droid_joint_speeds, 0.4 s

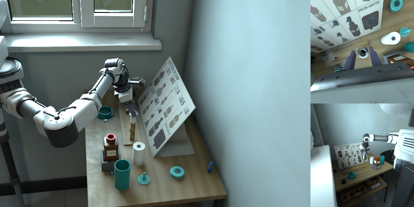R joints 55 96 -81 123 80 -87 -110, 718 49 175, 37 -1 -93, -2 -100 0, 40. Torso joints 603. Base. Camera 630 -1057 1034, 13 80 -59, 99 -10 8

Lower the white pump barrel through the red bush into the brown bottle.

[0.00, 0.00, 0.00, 0.00, 0.00, 0.00, 0.00, 0.81, 0.000, 0.000, 0.000, 0.000]
